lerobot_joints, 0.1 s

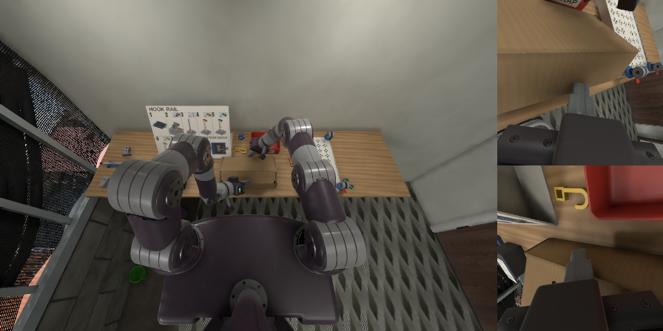R joints -7 88 -6 64 -124 -45 141, 554 0 71, -1 58 -81, 0 -81 -58, 0. L joints -11 27 83 79 -38 -61 31, 364 4 120, 48 -65 -59, -42 -76 50, 0. Torso joints 847. Base. Head 0 60. Camera 10 0 906, 50 0 -87, 0 -100 0
{"right_j1.pos": -6.8, "right_j2.pos": 88.5, "right_j3.pos": -6.0, "right_j4.pos": 64.2, "right_j5.pos": -124.3, "right_j6.pos": -44.6, "right_j7.pos": 141.4, "right_grip.pos": 0, "left_j1.pos": -11.4, "left_j2.pos": 26.8, "left_j3.pos": 83.5, "left_j4.pos": 79.0, "left_j5.pos": -38.4, "left_j6.pos": -61.1, "left_j7.pos": 30.8, "left_grip.pos": 0, "t1.pos": 846.9, "forward.pos": 0.0, "left.pos": 0.0, "turn_left.pos": 0.0, "pan.pos": 0.1, "tilt.pos": 60.1}

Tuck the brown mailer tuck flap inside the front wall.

{"right_j1.pos": -6.8, "right_j2.pos": 88.6, "right_j3.pos": -6.0, "right_j4.pos": 64.1, "right_j5.pos": -124.5, "right_j6.pos": -44.9, "right_j7.pos": 141.6, "right_grip.pos": 0, "left_j1.pos": -11.0, "left_j2.pos": 30.6, "left_j3.pos": 81.9, "left_j4.pos": 75.1, "left_j5.pos": -38.9, "left_j6.pos": -59.6, "left_j7.pos": 31.7, "left_grip.pos": 0, "t1.pos": 846.8, "forward.pos": 0.0, "left.pos": 0.0, "turn_left.pos": 0.0, "pan.pos": 0.1, "tilt.pos": 60.1}
